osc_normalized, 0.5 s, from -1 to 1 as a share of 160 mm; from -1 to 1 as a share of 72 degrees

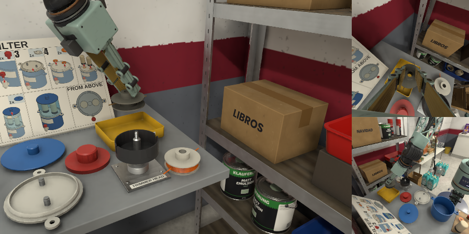R 748 -537 171, 20 -53 -82, -93 -38 2, 36. Camera 46 -275 423, 78 -47 -42, -51 -86 1

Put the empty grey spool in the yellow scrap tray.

[0.128, -0.035, -0.349, -0.002, -0.001, 0.010, 0.72]
